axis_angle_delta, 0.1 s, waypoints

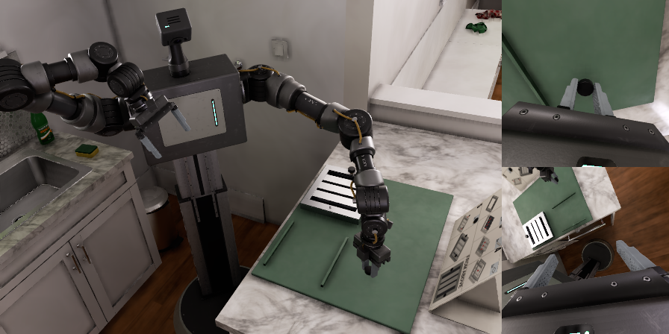R 312 -83 510, 22 38 -90, 53 -82 -22, 110. L 606 407 68, 0 0 -100, 97 25 0, 28. Base. Camera 1426 -111 1184, -79 18 -59, 28 95 -10

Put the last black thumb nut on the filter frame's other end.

right position: -0.1 0.0 0.0
left position: -5.9 0.4 6.3; rotation: 0.01 0.03 1.00 14.3; gripper: 0.0
base: 0.0 0.0 0.1
